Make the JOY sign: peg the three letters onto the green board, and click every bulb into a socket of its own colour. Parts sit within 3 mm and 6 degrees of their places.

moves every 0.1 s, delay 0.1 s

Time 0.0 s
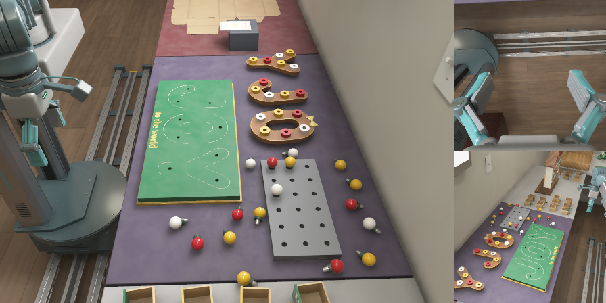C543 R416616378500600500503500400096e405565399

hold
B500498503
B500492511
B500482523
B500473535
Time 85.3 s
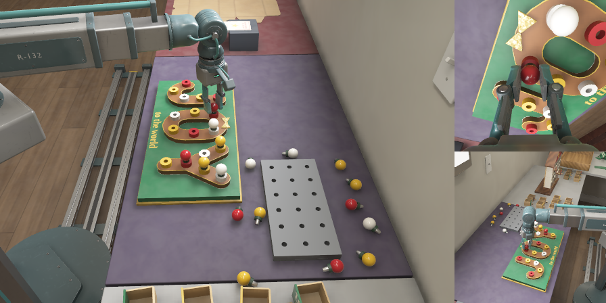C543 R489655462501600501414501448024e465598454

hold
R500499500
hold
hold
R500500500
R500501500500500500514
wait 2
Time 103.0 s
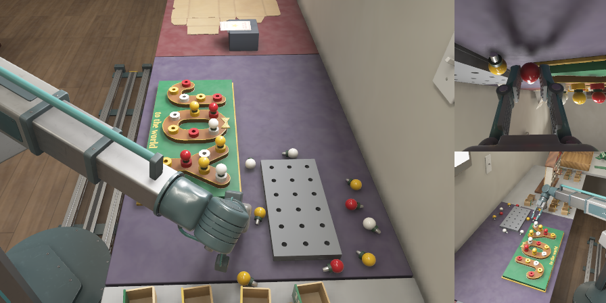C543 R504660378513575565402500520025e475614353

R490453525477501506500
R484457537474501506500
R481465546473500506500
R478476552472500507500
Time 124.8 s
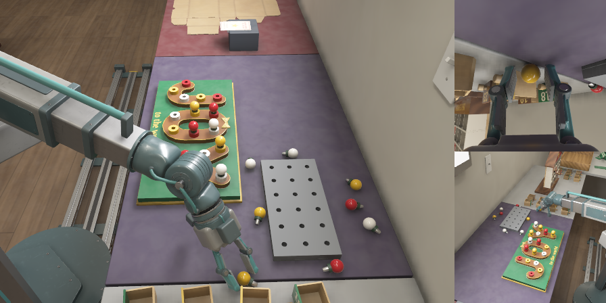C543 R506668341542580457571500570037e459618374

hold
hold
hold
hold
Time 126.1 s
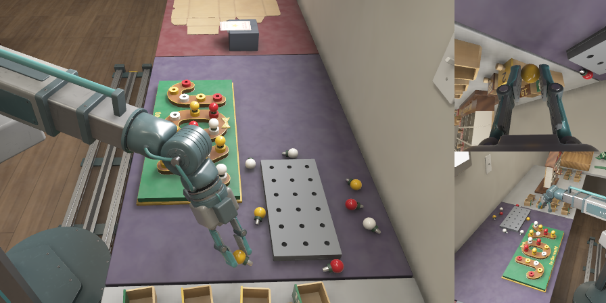C543 R500654353534589471578490561024e458603378

R475478561525514508500
R474481563526515510500
R474484563525515511500
R473486564525516512500
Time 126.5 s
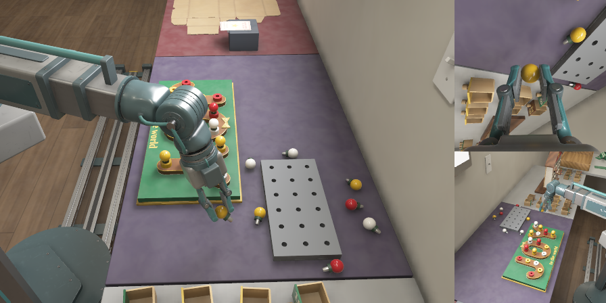C543 R493648372523597490588484545024e456593385

R473487565524516512500
R473489565523516513500
R473490565523516515500
R473493565522516516500
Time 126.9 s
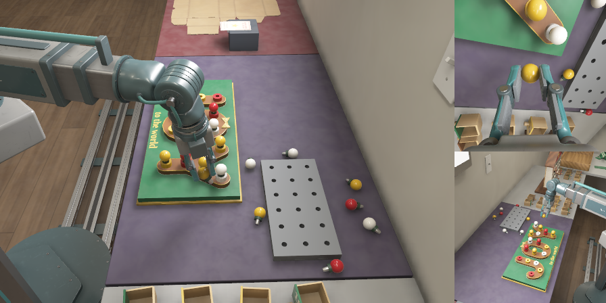C543 R482644397506598517597490521024e454589392

R473494566522516517500
R473496566521515518500
R473498566520515519500
R473502565519515520500
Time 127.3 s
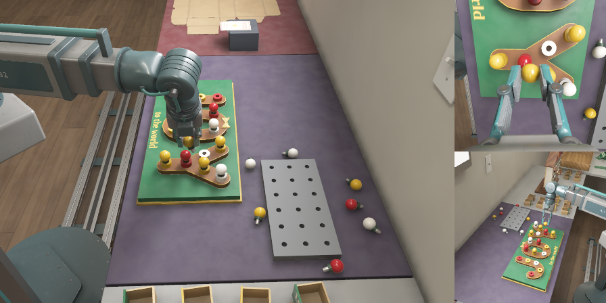C543 R474642416493593537600505505024e453590400

R474505564519514520500
R475510560517513520500
R478515552515511519500
R484520538512509515500
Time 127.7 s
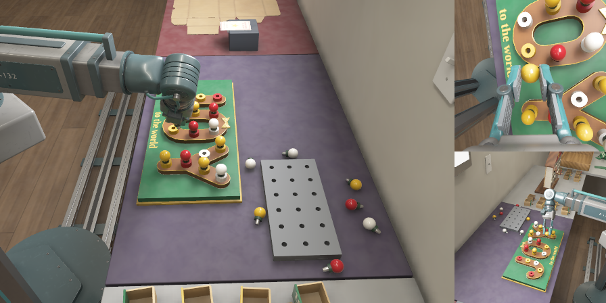C543 R465645437480580556596528493024e451598408

R491521524508506511500
R496516511505504506500
R499509505
hold
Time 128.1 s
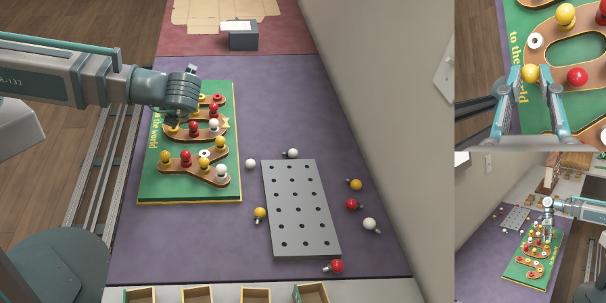C543 R462650443476573564592538490024e451605409

R500501500
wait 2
R500502499
R501503499
R501505499
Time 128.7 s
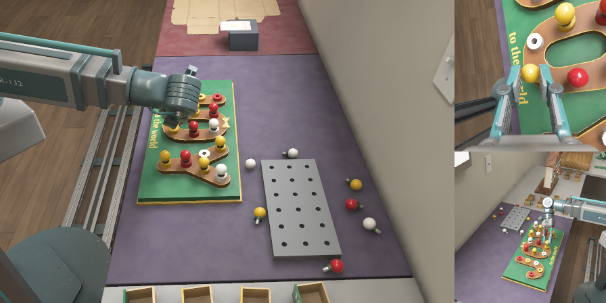C543 R463651443476573564592538490024e451606409

R500507500
R500509500
R500511500
R500511500
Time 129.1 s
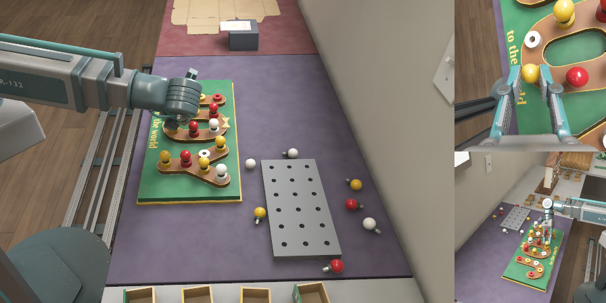C543 R463653443476573564592538490024e452608409

R500511501
R499510502
R499510502
R499511503
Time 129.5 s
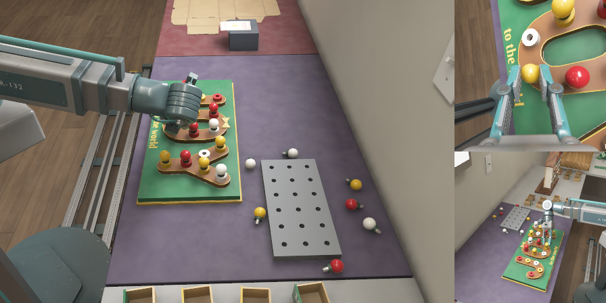C543 R463655443476573564592538491024e452610409

R499510502
R500507501
R500504501
R500501500
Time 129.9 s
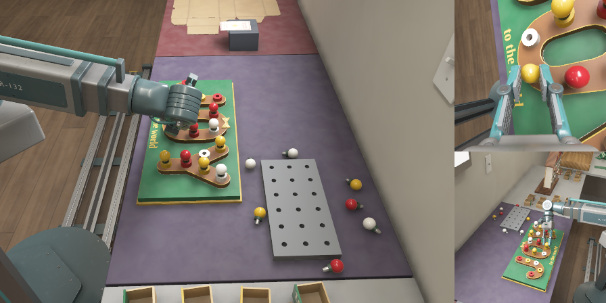C543 R463655443476572565592538491024e452610409

R500499500
R500498500
hold
hold
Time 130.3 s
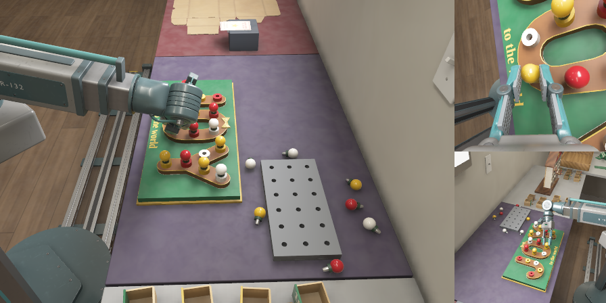C543 R463655443476573564592538490024e452609409

hold
R500500499
R500501499500500500515
hold
hold
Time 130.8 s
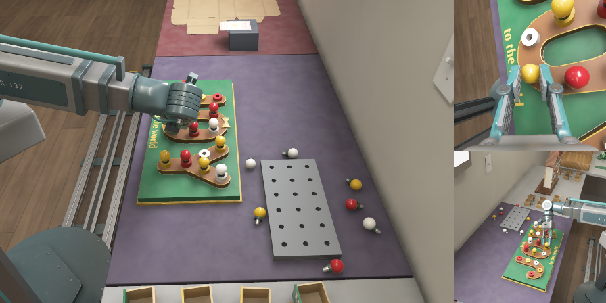C543 R463655443476573564592539490027e452610409

R500500500
hold
hold
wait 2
R500491500
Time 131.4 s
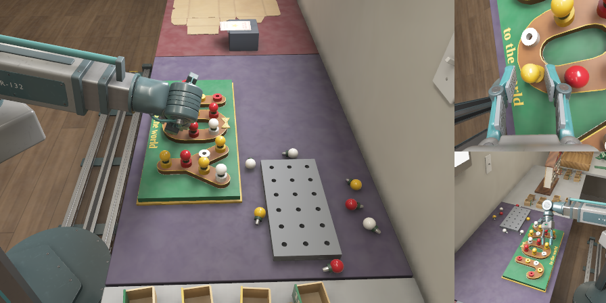C543 R463655443476573564592538490039e452610409

R502482499
R509473494499500499500
R520471488498499497500
R536475478492496491500
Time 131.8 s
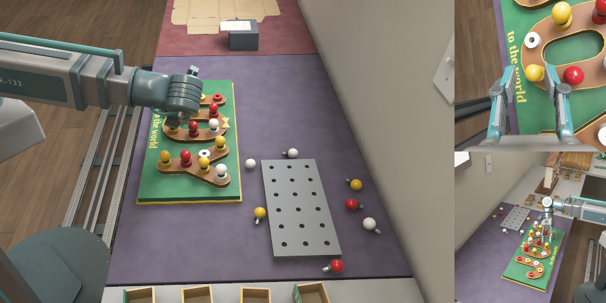C543 R467647440477575562593536490039e454603408

R549481471486492484500
R557488465481489479500
R561493463479488477500
R562498462477487477500
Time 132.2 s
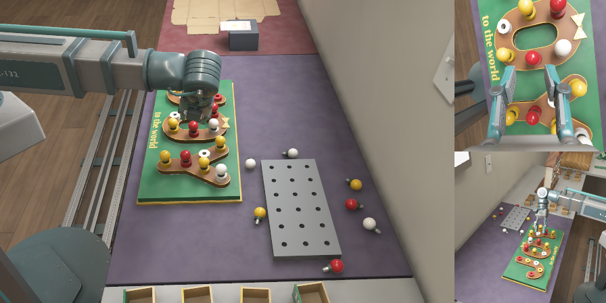C543 R483642430488588545599515495039e465592407

R563501462476486478500
R563503462475486479500
R563505462474485480500
R563506462473485481500
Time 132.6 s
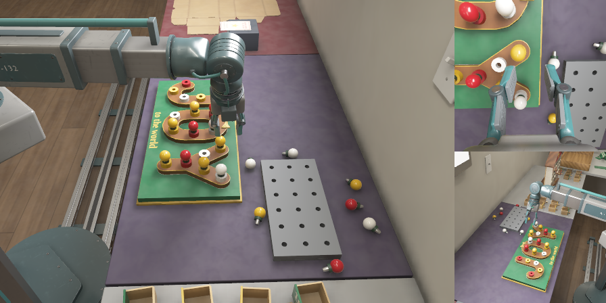C543 R507643416509598515598489514039e476588409

R562507462472485482500
R562509462472485484500
R562510462471486485500
R562512462471486486500
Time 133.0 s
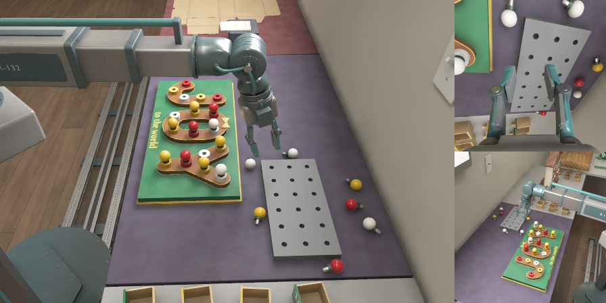C543 R526646405525596490592480533039e487591412

R562512463470486487500
R561513463469487488500
R561514464469488489500
R561516464468488490500
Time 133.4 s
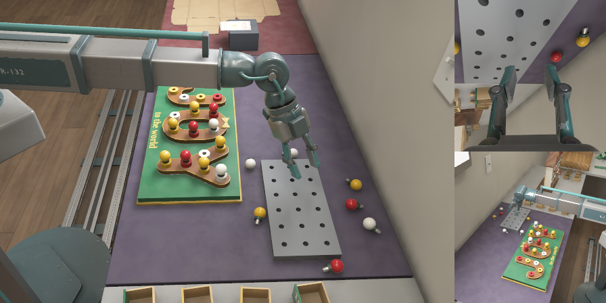C543 R550650390543581460582484555039e498601414

R560517465468489492500
R556518467471491493500
R550518470475493494500
R539517476484495496500
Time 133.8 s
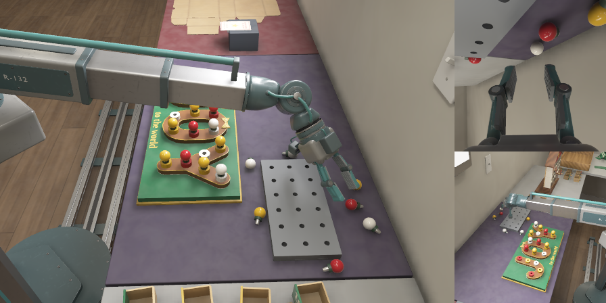C543 R567655380553563443575496566039e512616414

R528516483
R515510491
R506506496499500500500
hold
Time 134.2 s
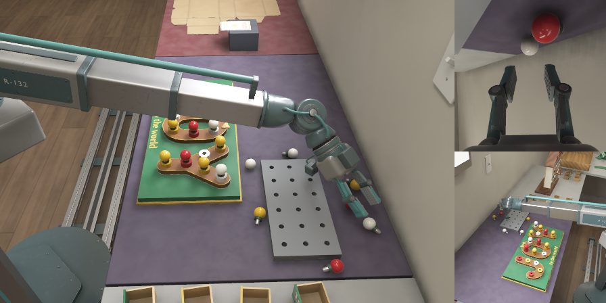C543 R574659376555558440574500568039e518622411

hold
R500500500
hold
R502503499
R504509496
R505515494
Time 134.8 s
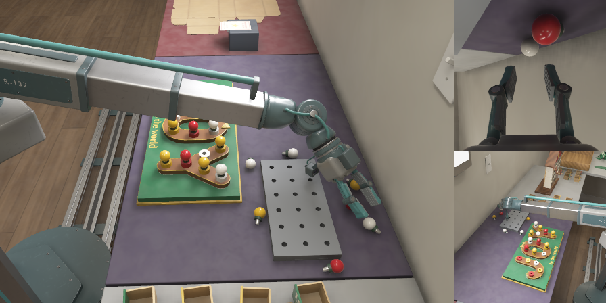C543 R574660376555557440574500568039e518623411

R506519493
R505519494
R504517495500501500500
R503512496
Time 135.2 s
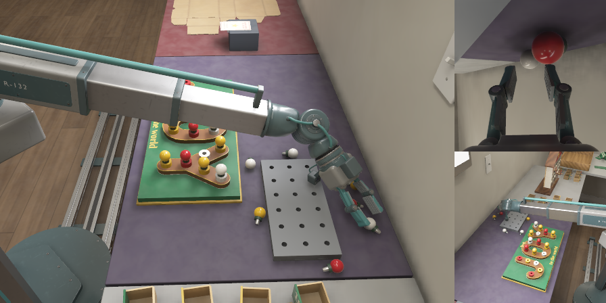C543 R576666374555557440574500568039e520629409

R502508498
R501505499
hold
hold
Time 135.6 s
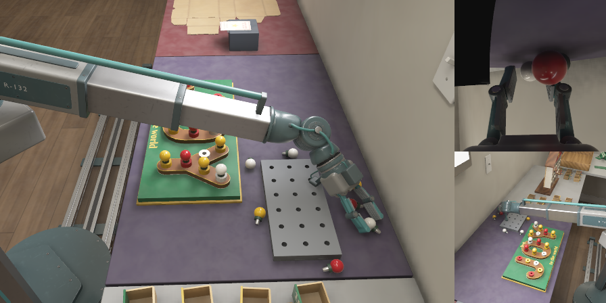C543 R577669373555557439574500567039e521631409

R500500500500500500461
hold
hold
hold
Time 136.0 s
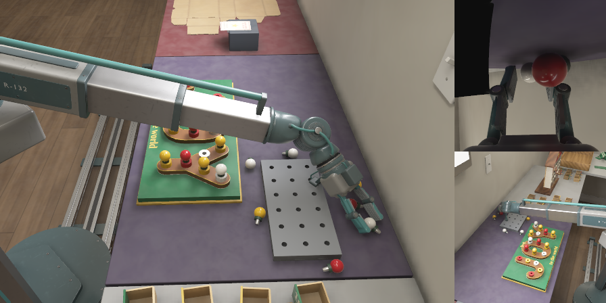C543 R577669373555557439574500567026e521631409

hold
hold
hold
hold
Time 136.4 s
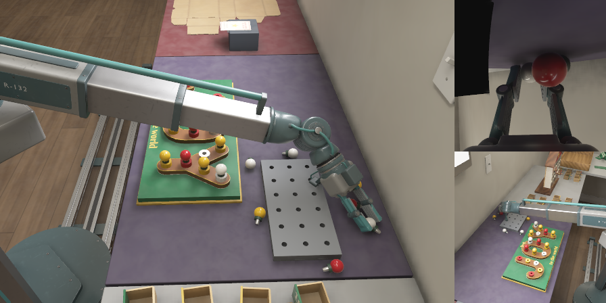C543 R577669373555557439574500567025e521631409

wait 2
R500491500
R499482500501500500500
R491473504504500502500
R480470510509500505500
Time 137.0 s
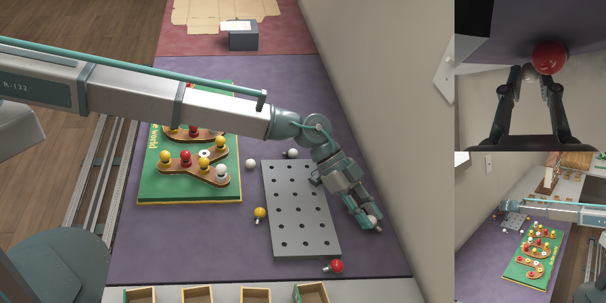C543 R576664373554559440574500567025e521626409

R465471518514501509500
R452474524518502512500
R444479529520502514500
R440483531521502514500
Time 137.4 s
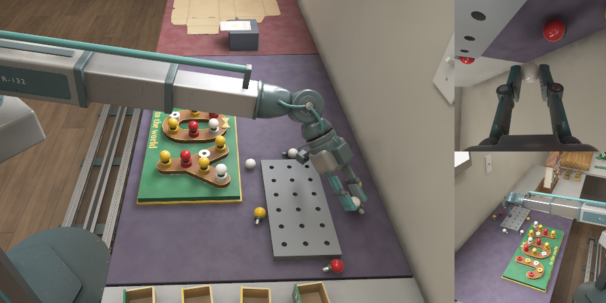C543 R562655380545575451576497565025e511610409

R439487531521502515500
R438489531521502515500
R438491532521502516500
R437492532521503516500
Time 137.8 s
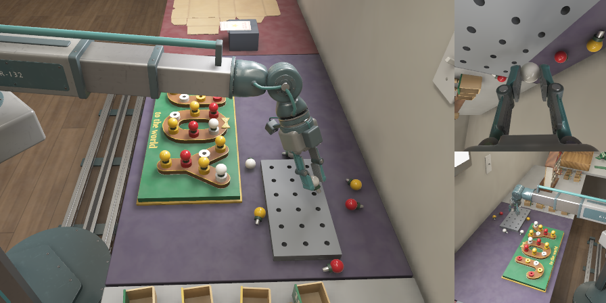C543 R538650392528592474578494562025e499598409

R437494532521503516500
R437495532521503516500
R437497532521503516500
R436498532521503517500
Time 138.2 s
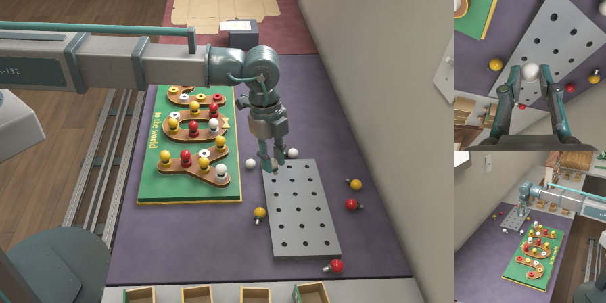C543 R519648402512599493581494558025e487592407

R436500532520504517500
R437500531520504517500
R441503530518503516500
R447504527517502515500
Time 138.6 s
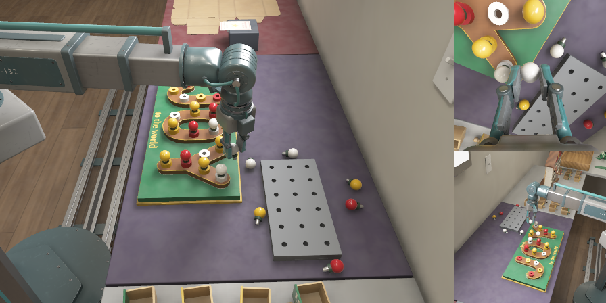C543 R495648413491598519584497554025e477592406

R457507521513502512500
R469509515510502509500
R482508508
hold
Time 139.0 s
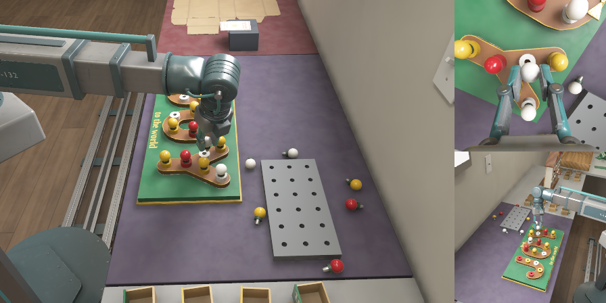C543 R485651418483594529585500552025e470596405

R498501501
R500500500500500501500
hold
hold
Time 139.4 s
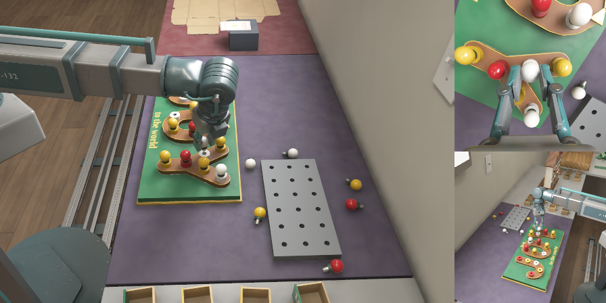C543 R485651418482594530585500552025e470597405

hold
R500501500
R501503499
R501505499
R501507499
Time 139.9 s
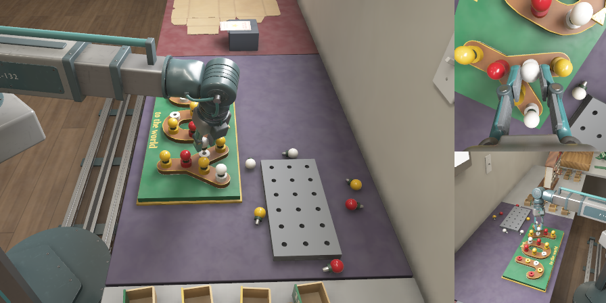C543 R485652418482594530585500552025e471598404

R500509500
R500510500
R500511501
R500512501
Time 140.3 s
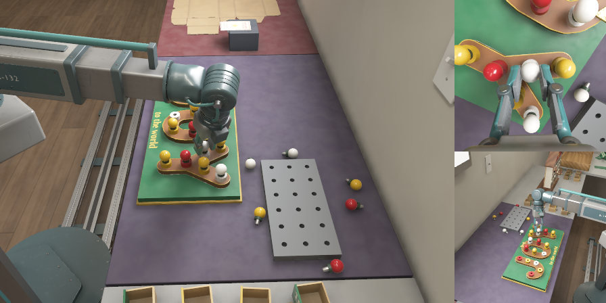C543 R485656418482594530585500552025e471600404

R499512501
R499511501
R499511501
hold
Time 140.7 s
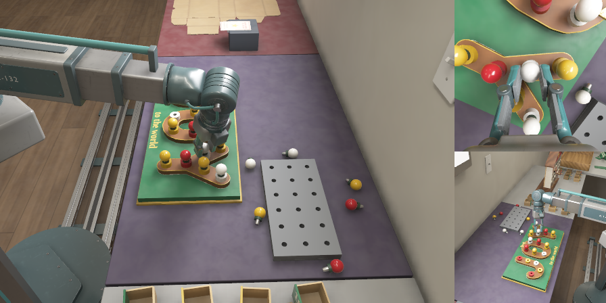C543 R485656418481594530585500552025e471601404

R500508501
R500504500
R500501500
R500498500
hold
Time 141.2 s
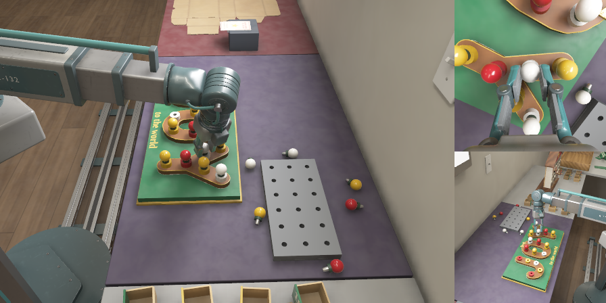C543 R485656418481594530585501552025e471601404

hold
R500498500
hold
hold
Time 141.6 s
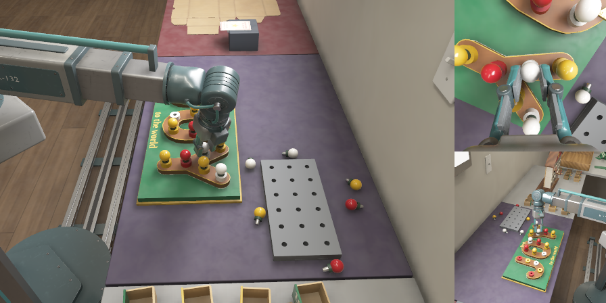C543 R485655418482594530585500552025e471600404

hold
R500501500
R500502500500500500514
hold
hold
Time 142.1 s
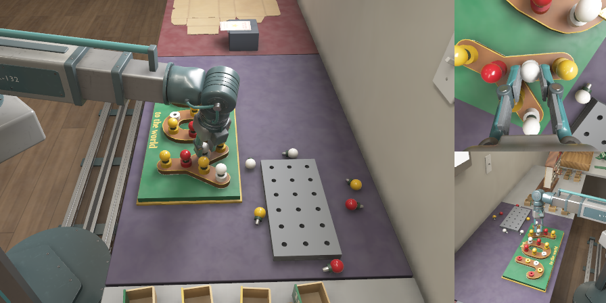C543 R485656418482594530585500552031e471601404

hold
hold
hold
R500491500
R502483499500499499500
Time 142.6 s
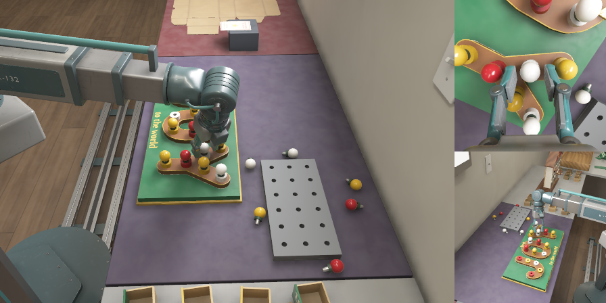C543 R485654418482594530585500552039e471600404

R512478495498497495500
R525479490496494490500
R541485484493491484500
R553491479492488479500
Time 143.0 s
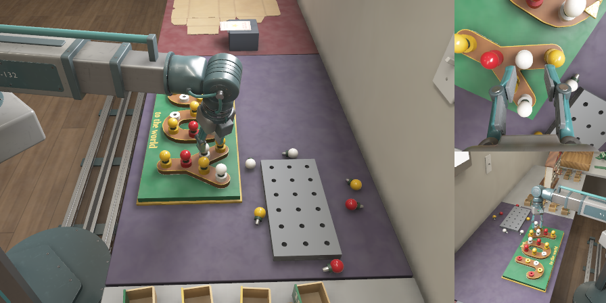C543 R492648415489596525582494557039e473593404

R559496477490486477500
R562500476488486476500
R562502475487486477500
R562504475486486477500
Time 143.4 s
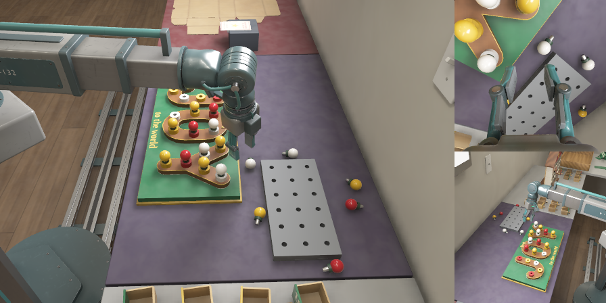C543 R515648407516598511566481573039e481592403

R562506475485486477500
R562507476484486478500
R562509476483486479500
R562510476482487479500
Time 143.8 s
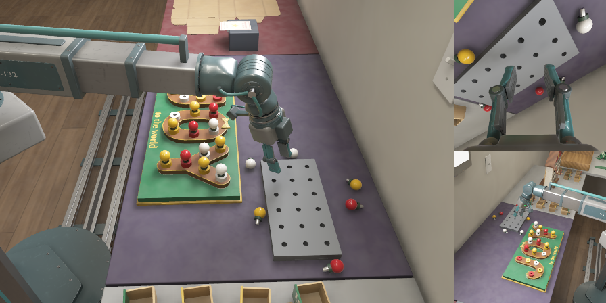C543 R537650398539592498548481586039e489596402

R561511476482487479500
R560512476481488480500
R556513478481489482500
R550515480483491484500
